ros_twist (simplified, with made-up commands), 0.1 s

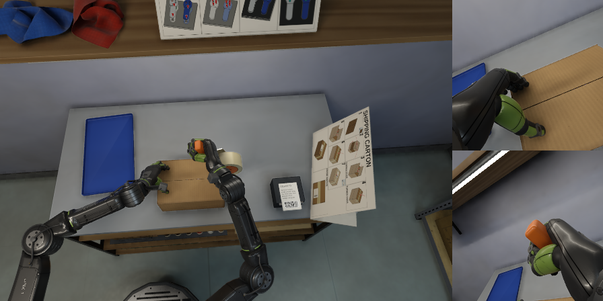R 623 -267 352, 38 88 -29, 91 -30 30, 0, tips 12 57 105, 20 36 72, 4 40 65, -10 33 62, -17 25 73. L 593 -164 131, 5 -34 -94, -100 -2 -5, 83, tips 16 1 125, 21 -96 126, 4 -97 125, -11 -97 121, -28 -97 106. Base. Camera 168 -369 1237, 44 -3 -90, -6 -100 1

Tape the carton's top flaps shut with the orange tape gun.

right_twist: {linear: {x: 0.001, y: 0.092, z: -0.032}, angular: {x: -0.29, y: 0.00, z: -0.03}}
right_gripper: {position: 0.000}
right_thumb: {thumb_x: 0.000, thumb_y: 0.000, thumb_z: 0.000}
right_index: {index_x: 0.000, index_y: 0.000, index_z: 0.000}
right_middle: {middle_x: 0.000, middle_y: 0.000, middle_z: 0.000}
right_ring: {ring_x: 0.000, ring_y: 0.000, ring_z: 0.000}
right_little: {little_x: 0.000, little_y: 0.000, little_z: 0.000}
left_twist: {linear: {x: 0.000, y: 0.000, z: 0.000}, angular: {x: 0.00, y: 0.00, z: 0.00}}
left_gripper: {position: 0.084}
left_thumb: {thumb_x: 0.000, thumb_y: 0.014, thumb_z: -0.001}
left_index: {index_x: 0.000, index_y: 0.000, index_z: 0.000}
left_middle: {middle_x: 0.000, middle_y: 0.000, middle_z: 0.000}
left_ring: {ring_x: 0.000, ring_y: 0.000, ring_z: 0.000}
left_little: {little_x: 0.000, little_y: 0.000, little_z: 0.000}
cmd_vel: {linear: {x: 0.000, y: 0.000}, angular: {z: 0.00}}
